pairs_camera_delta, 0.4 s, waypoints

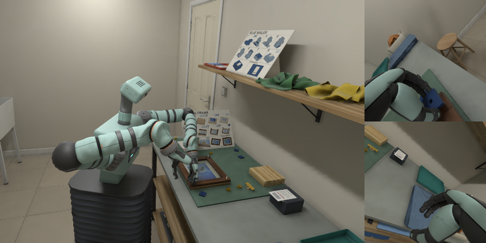R 2 204 889, -5 94 33, 99 8 -8, 33, tips 13 17 105, 20 62 105, 6 62 105. L 58 315 1334, -4 94 33, -30 -32 90, 29, tips 12 -16 105, 20 -57 106, 5 -58 105. Base. Camera 1635, 5 -94 -33

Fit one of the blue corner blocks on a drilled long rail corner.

R: position x=+0 y=+0 z=+0 grip=-1 thumb thumb_x=+0 thumb_y=+0 thumb_z=-1 middle middle_x=+0 middle_y=+0 middle_z=+0 | L: position x=+0 y=+3 z=+2 rotation rx=+0.0 ry=+0.0 rz=-0.1 grip=-15 thumb thumb_x=+1 thumb_y=-15 thumb_z=-3 index index_x=-1 index_y=+8 index_z=-2 middle middle_x=+0 middle_y=+7 middle_z=-2 | base forward=+0 left=+0 turn_left=+0.0
